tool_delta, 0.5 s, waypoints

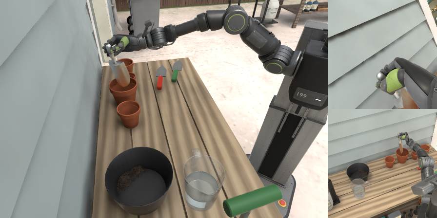R -227 366 799, -63 23 -74, -77 -7 63, 12, tips 16 34 113, 25 63 113, 7 61 114, -12 59 110, -28 61 99. Camera 1558, -1 65 76, 100 2 0

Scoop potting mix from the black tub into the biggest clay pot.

R486530449488535521488t505530486i499485495m499494498r500493498l500500500
